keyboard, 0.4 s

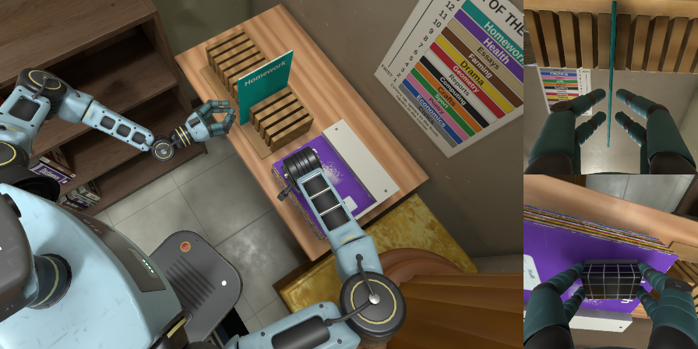R 147 838 265, 18 96 20, -74 0 67, 67, tips 19 -41 131, 19 42 132, -19 42 132, -19 -41 132. L -73 825 464, 84 0 55, -55 3 84, 13, tips 18 15 131, 19 -14 131, -19 -14 131, -19 14 131. Base. Camera 1724, 3 95 31, 100 -3 0

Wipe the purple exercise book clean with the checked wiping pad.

R> d60 f1 w37 e9 x15 L> w1
